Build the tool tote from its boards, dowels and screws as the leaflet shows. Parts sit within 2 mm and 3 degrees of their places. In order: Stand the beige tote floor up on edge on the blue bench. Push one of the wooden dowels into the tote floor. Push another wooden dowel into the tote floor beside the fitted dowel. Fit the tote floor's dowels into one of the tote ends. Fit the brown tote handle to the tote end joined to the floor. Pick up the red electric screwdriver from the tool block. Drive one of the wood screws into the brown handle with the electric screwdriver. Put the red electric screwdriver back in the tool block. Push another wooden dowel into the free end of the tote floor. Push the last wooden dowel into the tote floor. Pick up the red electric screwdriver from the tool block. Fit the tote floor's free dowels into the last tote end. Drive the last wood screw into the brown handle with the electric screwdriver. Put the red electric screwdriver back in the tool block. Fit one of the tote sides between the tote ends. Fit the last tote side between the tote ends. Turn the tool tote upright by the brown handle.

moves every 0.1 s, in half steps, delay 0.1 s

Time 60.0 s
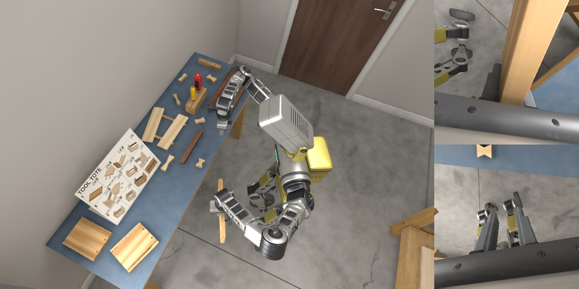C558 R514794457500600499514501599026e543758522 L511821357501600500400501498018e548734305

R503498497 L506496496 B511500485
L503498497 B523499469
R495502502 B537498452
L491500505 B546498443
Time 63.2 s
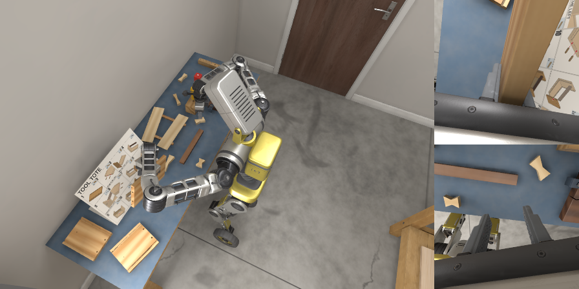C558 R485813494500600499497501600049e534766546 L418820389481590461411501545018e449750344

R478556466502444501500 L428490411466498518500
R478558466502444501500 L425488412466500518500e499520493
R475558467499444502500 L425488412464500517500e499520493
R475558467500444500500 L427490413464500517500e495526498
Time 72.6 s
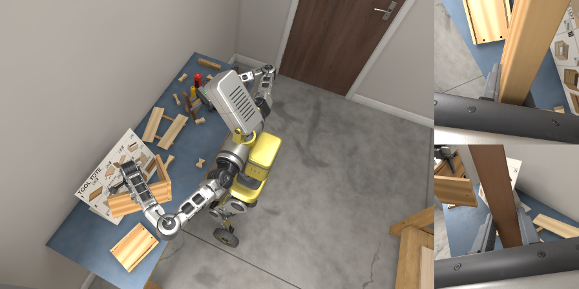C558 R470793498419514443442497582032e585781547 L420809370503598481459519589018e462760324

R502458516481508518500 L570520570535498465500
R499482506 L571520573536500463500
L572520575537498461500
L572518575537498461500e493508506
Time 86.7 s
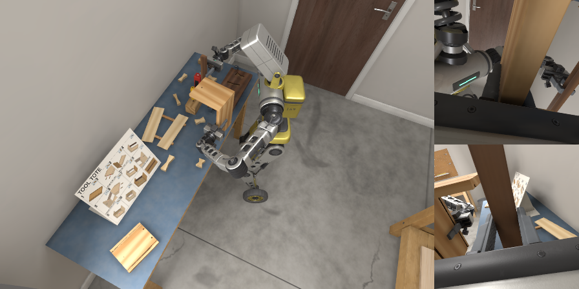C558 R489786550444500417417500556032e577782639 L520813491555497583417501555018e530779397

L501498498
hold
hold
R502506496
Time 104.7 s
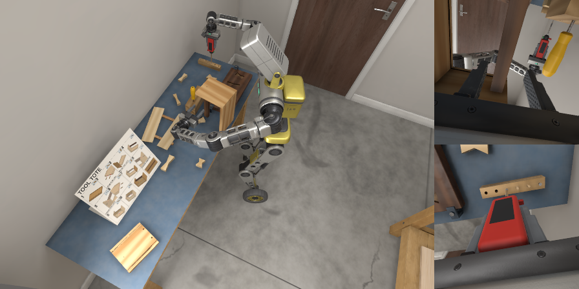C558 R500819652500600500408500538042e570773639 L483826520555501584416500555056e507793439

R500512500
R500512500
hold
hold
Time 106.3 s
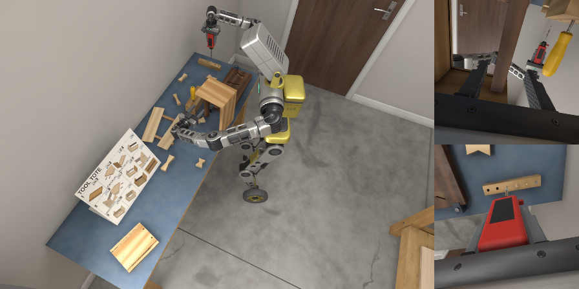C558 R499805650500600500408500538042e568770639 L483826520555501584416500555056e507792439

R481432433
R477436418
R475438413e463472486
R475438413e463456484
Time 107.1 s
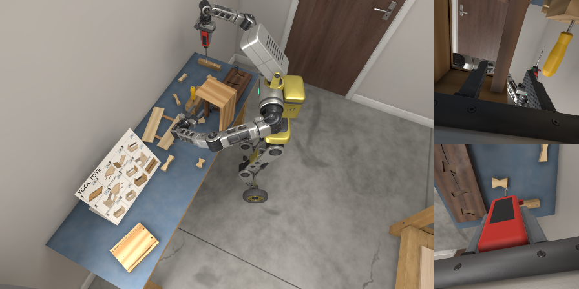C558 R490778614501600500408500538042e553754631 L483825520555501584416500555056e507792439

R491438411e471444467
R496438411e470446463
R496438411e473446457
R498438410e474444454 L510502513
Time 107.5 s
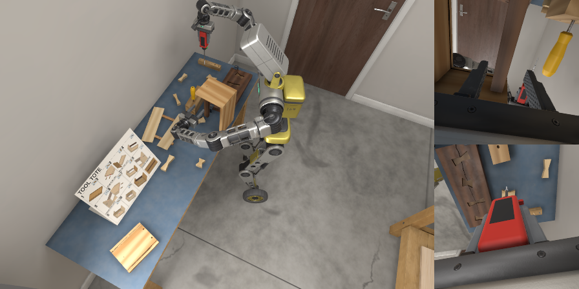C558 R489764594501600500408501538042e546742623 L483826520555501583417501555056e507792439

R499438408e477444448 L524502535
R501440409e482440442 L537502549503498499500
R501442409e491432435 L537502551
R502448405e500428430 L532502547500498500494
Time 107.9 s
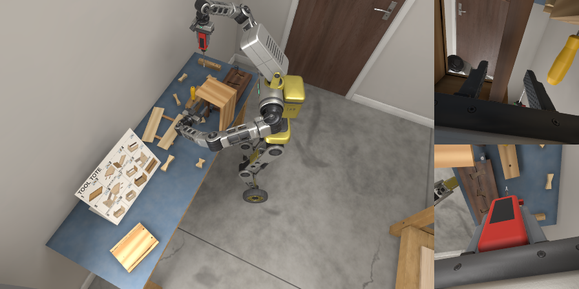C558 R489751574501600500408501538042e542728610 L490826529554500584416500554056e507793440

R508458403e506432426 L529500543
R510468402e505446428 L526500540500500500496
R514478399e497464433 L525500537
R516486400e490476439 L520500529500500500495
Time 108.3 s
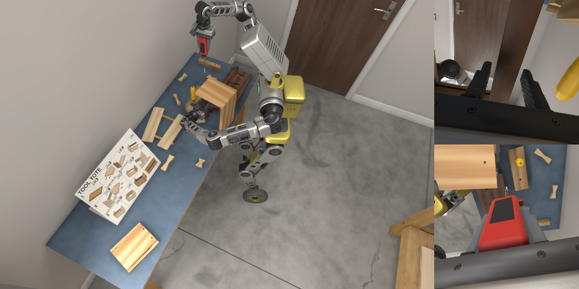C558 R491744552500600500408500538042e543716594 L496826538554500584416500554046e507794442

R517494402e487484444
R513506425e491490461 L501498503500500500494
R507524459e495500487
R504526486
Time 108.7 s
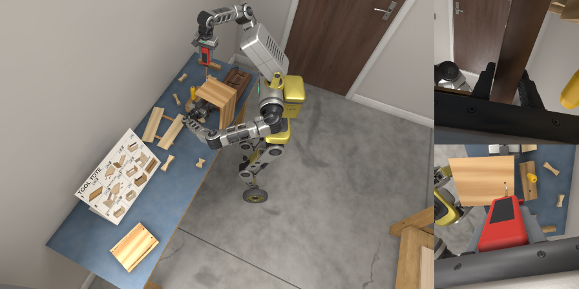C558 R494746535500600500408500538042e541714586 L497826540554500584416501554035e507794443

hold
R500500500
hold
L500500500500500500494
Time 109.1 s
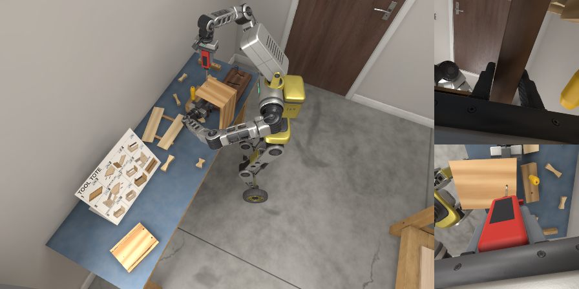C558 R494748535501600500408501538042e540714586 L497826540554500584416501554035e507794443

hold
hold
hold
L500500500500500500490
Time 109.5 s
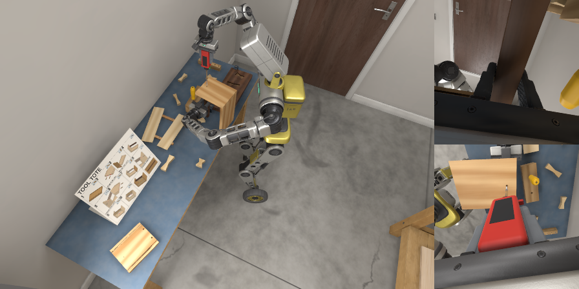C558 R494748535501600500408501538042e540714586 L497826540554500584416500554032e507794443

L500500500500500500490
L500500500500500500490
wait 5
R499508502
R499518502
R497522501
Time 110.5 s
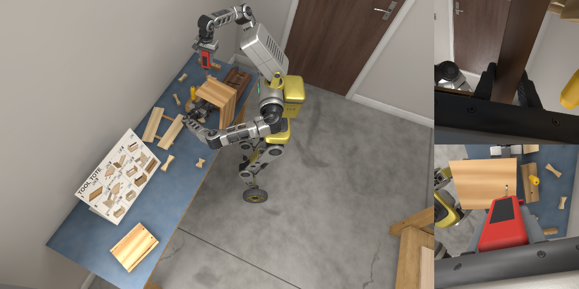C558 R494750536501600500408500538042e540715587 L497826540554500584416500554032e507794443

R500518500
R500510500
hold
hold
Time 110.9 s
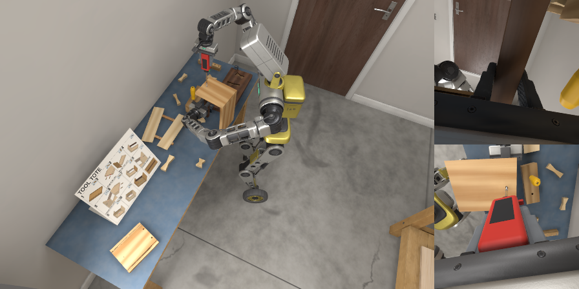C558 R494753536501600500408501538042e539715588 L497826540554500584416500554032e507794443

hold
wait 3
R501506498
R500512496
R499512497
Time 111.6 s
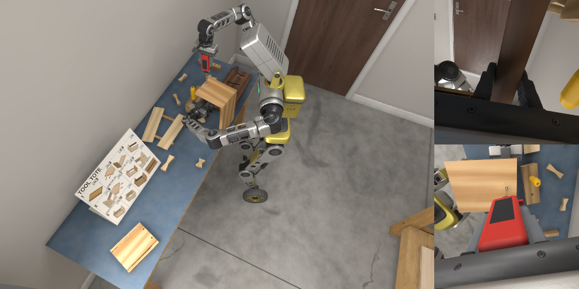C558 R494755535501600500408501538042e539716588 L497826540554500584416500554032e507794443

R500508500
R500508500
R500508500
L502500501
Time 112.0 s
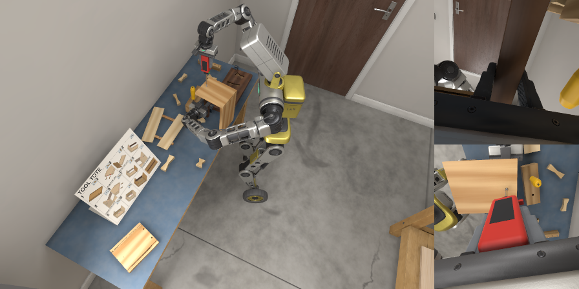C558 R494756535501600500408500538042e539716589 L497826540554500584416500554032e507794443

R500508500
hold
hold
R498510499
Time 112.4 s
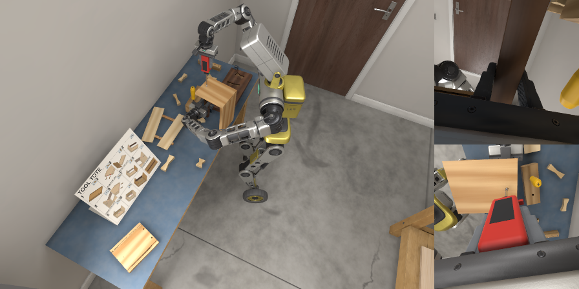C558 R494756535501600500408500538042e539716589 L497826540554500584416500554032e507794443

hold
R498512499
hold
hold
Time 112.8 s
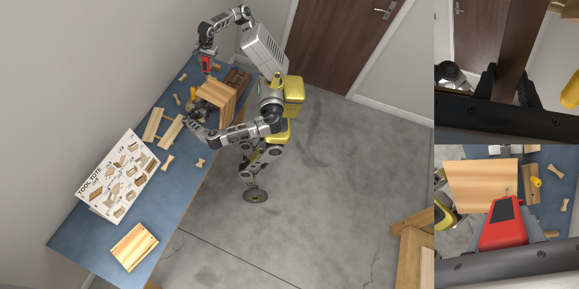C558 R494756535501600500408500538042e539716589 L497826540554500584416500554032e507794443

hold
hold
hold
hold
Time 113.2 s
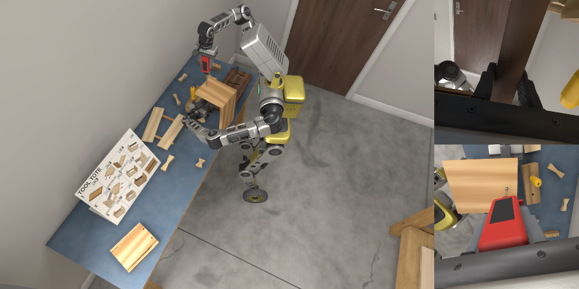C558 R494756535501600501408501538042e539716589 L497826540554500584416500554032e507794443

hold
hold
R498516499
R500522500
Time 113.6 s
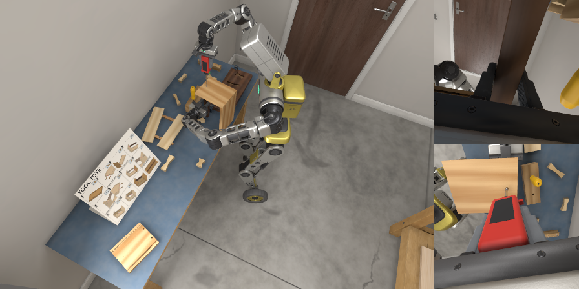C558 R494757535501600501408500538042e539716589 L497826540554500584416500554032e507794443

R499524502
R497526501
R496528500
R496530500
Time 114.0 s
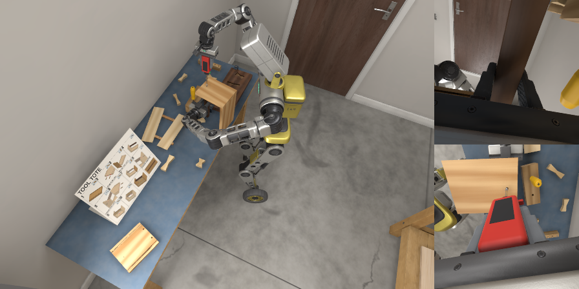C558 R494757535500600500407500538042e539716590 L497826540554500584416500554032e507794443

R496532500
R496532500
R496534500
R496534500
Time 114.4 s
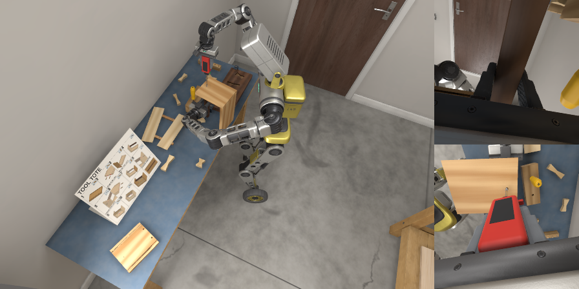C558 R494757535500600500407500538042e539716590 L497826540554500584416500554032e507794443

R496534500
hold
hold
hold
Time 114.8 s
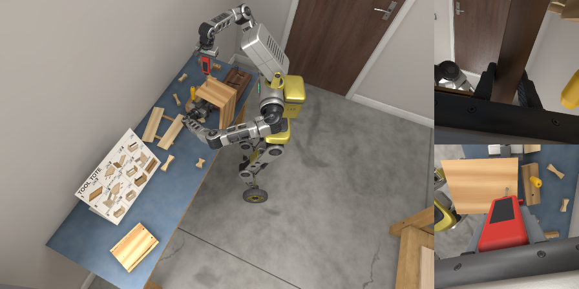C558 R494758535500600500407500538042e539717590 L497826540554500584416500554032e507794443

hold
hold
hold
hold
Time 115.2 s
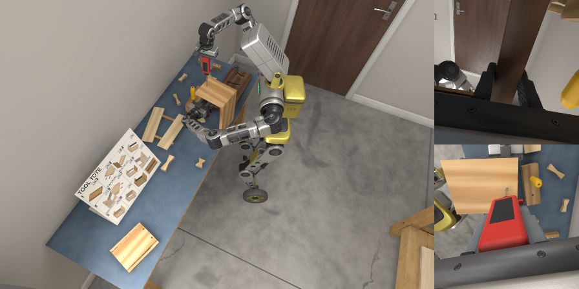C558 R494758535500600500407500538042e539717590 L497826540554500584416500554032e507794443

hold
hold
hold
hold
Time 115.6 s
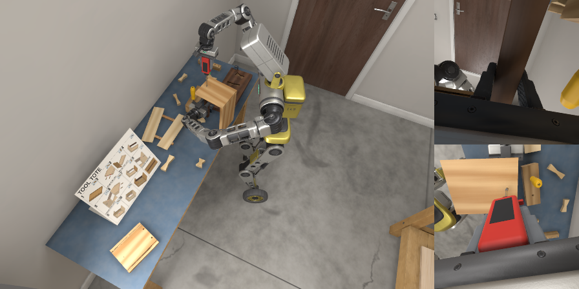C558 R494758535500600500407500537042e539717590 L497826540555500584416500555032e507794443

R496526500
R496526500
R496526500
R496526500
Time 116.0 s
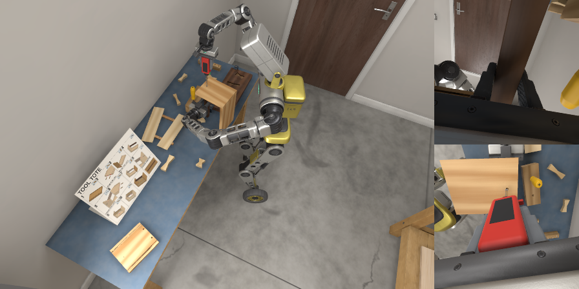C558 R494759535500600500407500537042e538717590 L497826540555500584416500555032e507794443

R496526500
R496526500
R496526500
R496526500
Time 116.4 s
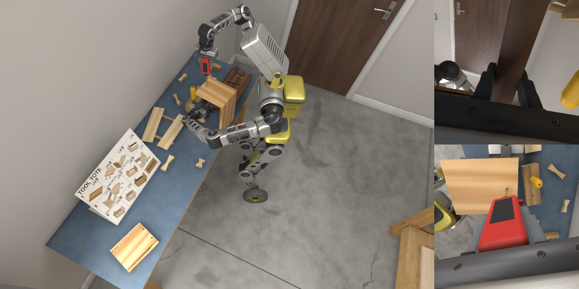C558 R494759535501600500407500537042e538717590 L497826540555500584416500555032e507794443

R496526500
R496526500
R496526500
R496526500
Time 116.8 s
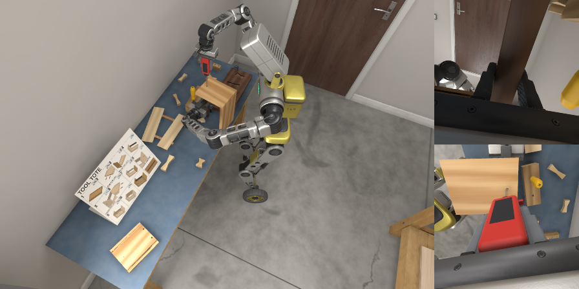C558 R494759535501600500407500537042e538717590 L497826540555500584416500555032e507794444

R496526500
R496526500
R496526500
R496526500
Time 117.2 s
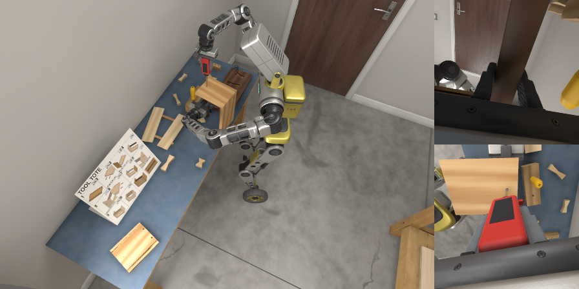C558 R494760535500600500407500537042e538717590 L497826540555500584416500555032e507794444

R496526500
R496526500
R496526500
hold
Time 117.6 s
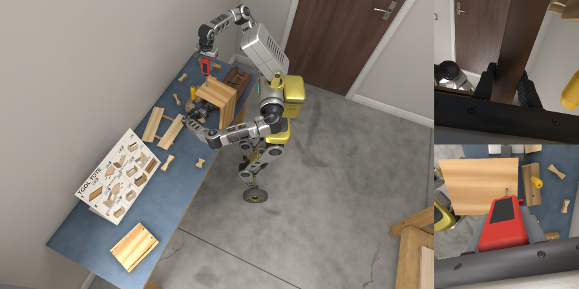C558 R494760535500600500407500537042e538717590 L497826540555500584416500555032e506794444

R494526499
R494528499
hold
hold
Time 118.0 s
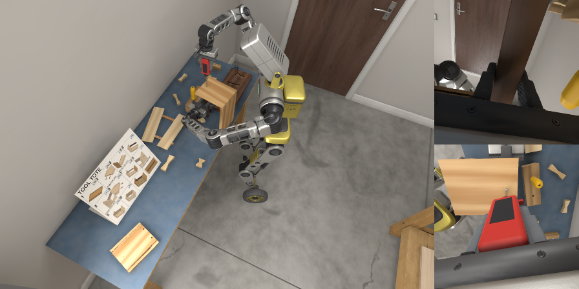C558 R494760535501600501407501537042e538717590 L497826540555500584416500555032e507794444

hold
R496528500
hold
hold
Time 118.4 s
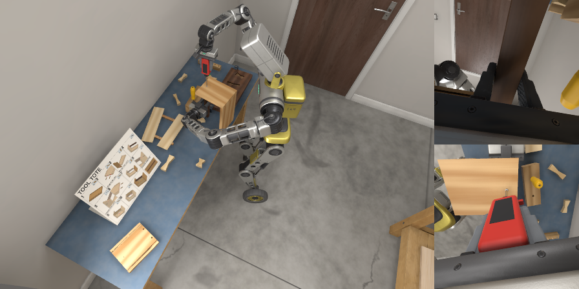C558 R494760535501600501407500537042e538718590 L497826540555500584416500555032e506794444

R493528501
hold
R494528499
R496528500e502502505
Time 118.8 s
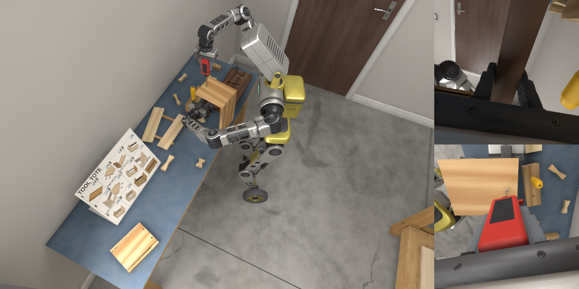C558 R494761535501600500407501537042e538718591 L497826540555500584416500555032e506794444

R496528500
hold
R496530498
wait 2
R494532499
hold
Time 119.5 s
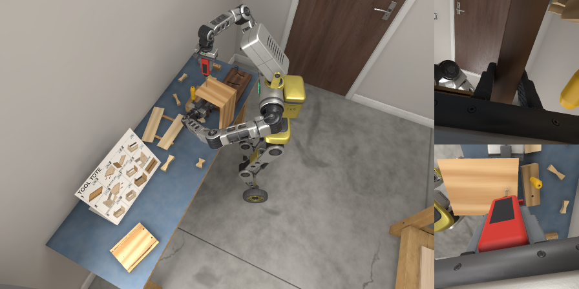C558 R494761536500600501407500536042e538717590 L497826540555500584416501555032e506794444

hold
R496534500
hold
hold
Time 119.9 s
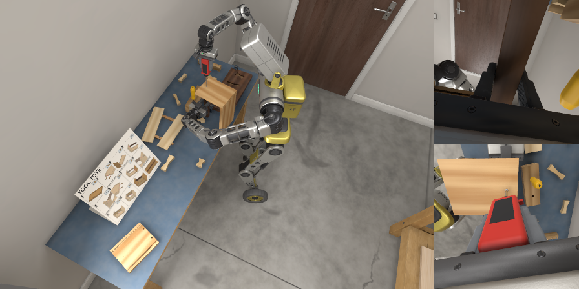C558 R494761536500600501407500536042e538717590 L497826540555500584416501555032e506794444

hold
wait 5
R496494498
R501458498 L502500501500498500524
R503454499
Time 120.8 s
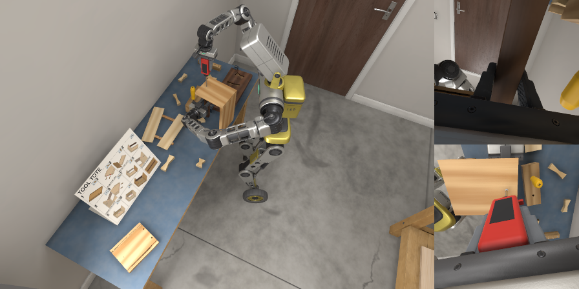C558 R493757535501600500408501538042e539717589 L497826540554500584416501554049e507794443

R504476500
hold
R497500507 L495502496
R485498544 L482502472
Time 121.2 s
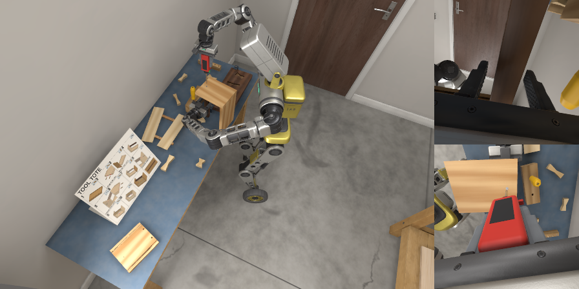C558 R494755536501600500408501538042e539716589 L497826540554500584416501554056e507794443

R470496583e508512541 L470502450e500490485
R463500599e510516546 L467504440502500505500
R466506597 L473506438508500512497
R473520582 L491510437516500524500
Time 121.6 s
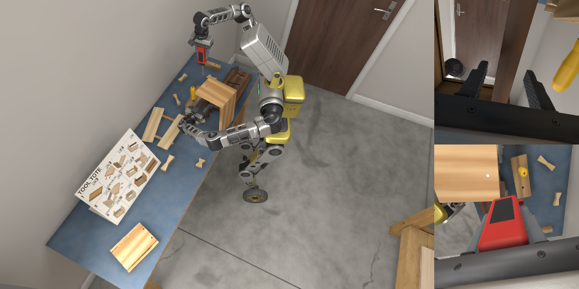C558 R486755556501600500408501538042e541720599 L490827528554500584416495554053e507793438

R477538566 L509514434522500538494
R481560548 L529520434534500552500
R487578536 L542522435542498564495
R490594524e499530532 L544522439545498568500
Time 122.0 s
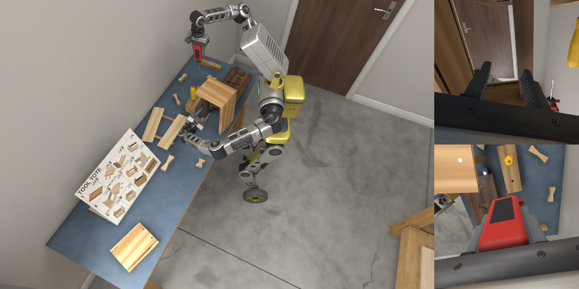C558 R482768568501600500408501538042e540727607 L495831513553500585426452547042e513796424

R494602515e497530527 L542520444546498568500
R494604513e494534524 L538518453548498569500
R494606513e490538522 L532514462551496568500
R495602511e487538519 L529508469553496567500
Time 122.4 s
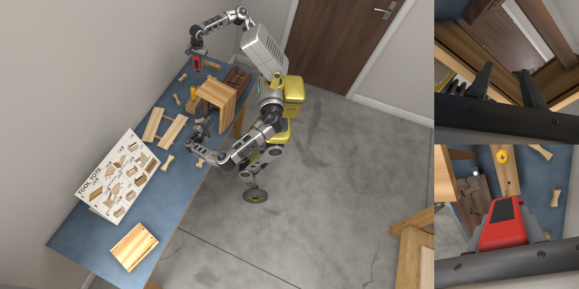C558 R480791571501600500408500538042e539734613 L504834503552497586462409519042e522801413

R496594509e487534514 L525506474554496565500
R499576508e490526509 L520506478553496567500
R498554504 L519506482551496568500
R500528500 L520506485548498569500
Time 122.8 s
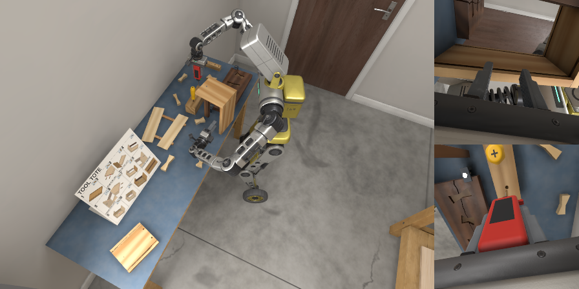C558 R480808572501600500408501538042e537740615 L508835498552490584506401484042e527805411

L518506488547498571500
L514506493545496572500e510510498
L512506497542496573500
L511506500539496574500
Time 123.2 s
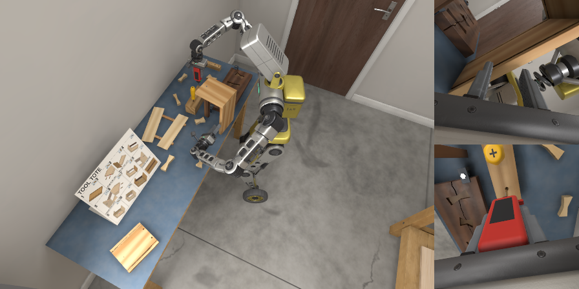C558 R480810572501600500408501538042e536741615 L512837496557491582559435452042e531810410

L510506502539494574500
L509506504539494576500
L507506505535494570500
L503502503520496544500
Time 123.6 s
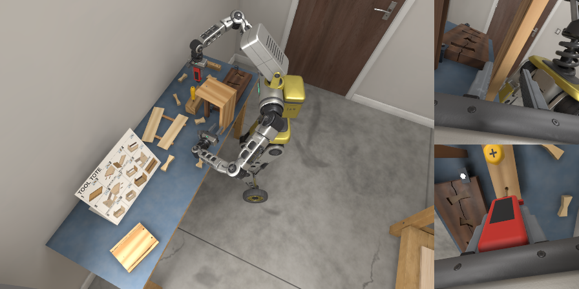C558 R480810572501600500408501538042e536741615 L514838497556499583583492444042e535812408

hold
L500500500502500501500
hold
hold
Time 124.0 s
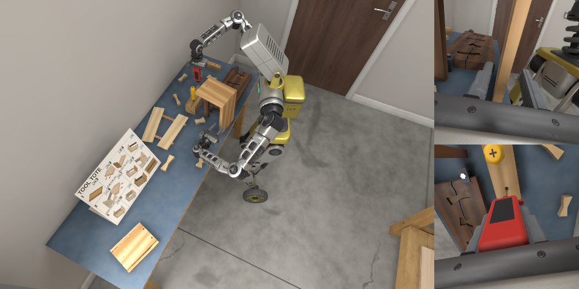C558 R480810572501600500408501538042e536741615 L514838497555500584584499445042e535812408

R500506500 L516500524e496500505
R499514502 L531500549502502501500e495506511
R499518502 L539500556
R500516500e498516505 L537500555
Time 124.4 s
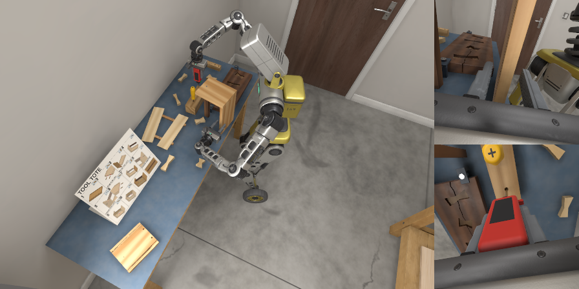C558 R480813573501600500408501538042e535742615 L519838505556500583583500444042e535814410

R501514498e497520507 L537500555
R500514500e497518507 L535500550
R502508501 L522500529
L507500510
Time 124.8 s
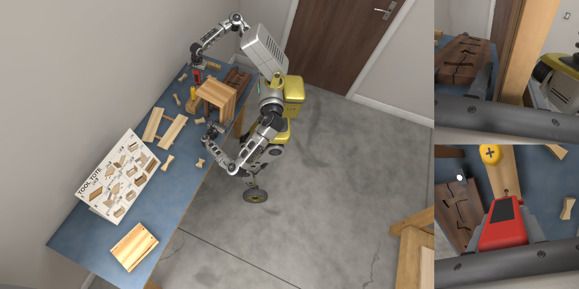C558 R480816573500600500408500538042e535746616 L526838515556500583583500444042e535816413

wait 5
R502498501
hold
hold
R502520501
R502542501503500499500
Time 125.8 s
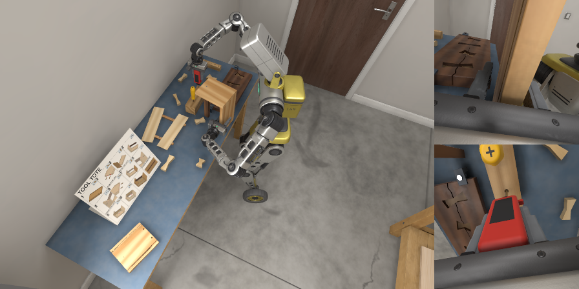C558 R480816573500600500408500538042e535746617 L526838515556500583583500444042e535817413

R500548500
R501544503
R501534503
R501524503
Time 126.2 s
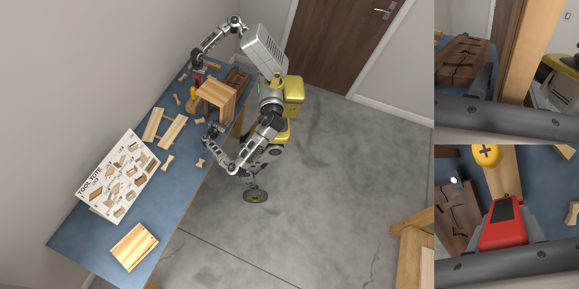C558 R480827572500600500408500538042e533751617 L526838515556500583583500444042e535817413

R501512503
hold
R501502503502500501528 L500500500500500500460
L500500500500500500460
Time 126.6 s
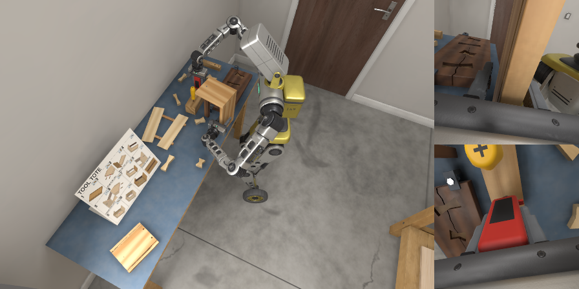C558 R480829572500600500408500538042e532751617 L526838515556500583583500444039e535816413

L500500500500500500476
hold
hold
hold
